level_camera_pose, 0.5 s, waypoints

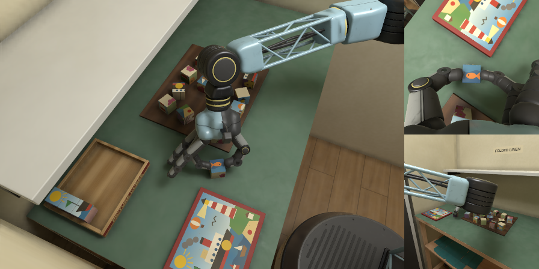R 51 699 342, 3 87 -50, -99 -3 -12, 34, tips 0 -29 158, 30 125 157, 0 28 160, -30 124 157. Camera 738, 1 84 54, 100 -1 0
R513675336503587450401497488034t500500500i500500500m500500500r500500500

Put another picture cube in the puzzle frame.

R513674336503587451401497488029t500501499i500488510m500496499r500487510
